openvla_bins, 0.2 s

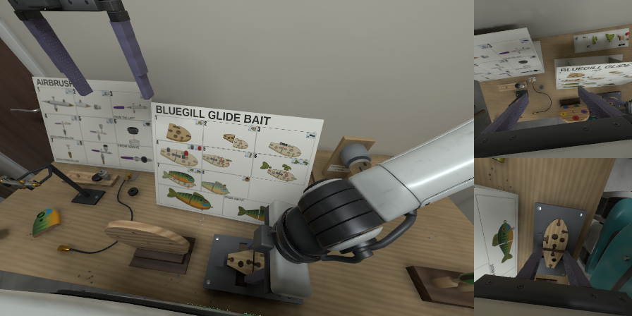R 34 232 353, -29 66 69, -12 69 -71, 53. L -248 -139 321, 0 69 72, 99 9 -8, 128. Base. Head 7 46. Camera 457, 0 -69 -72

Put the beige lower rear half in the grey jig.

128 128 128 128 128 128 135 128 128 128 128 128 128 255 128 128 128 128 128
